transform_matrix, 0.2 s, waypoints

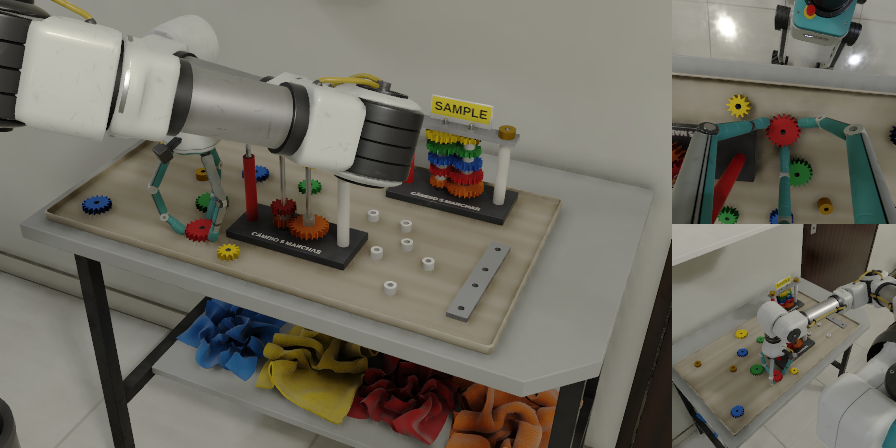R 434 -84 17, 0 0 -100, 33 95 0, 46, tips 0 -31 199, 25 15 198, -25 15 199. Base. Camera -379 -822 739, 71 43 -55, 52 -85 0
matrix: -0.946 0.325 -0.002 0.434 0.325 0.946 -0.002 -0.084 0.001 -0.002 -1.000 0.017; gripper: 0.046; thumb: 0.000 -0.031 0.199; index: 0.025 0.015 0.198; middle: -0.025 0.015 0.199
base: 0.000 0.000 0.000

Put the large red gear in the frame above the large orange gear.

matrix: -0.948 0.317 -0.003 0.434 0.317 0.948 -0.001 -0.084 0.002 -0.001 -1.000 0.031; gripper: 0.031; thumb: 0.000 -0.020 0.196; index: 0.017 0.006 0.196; middle: -0.015 0.006 0.196
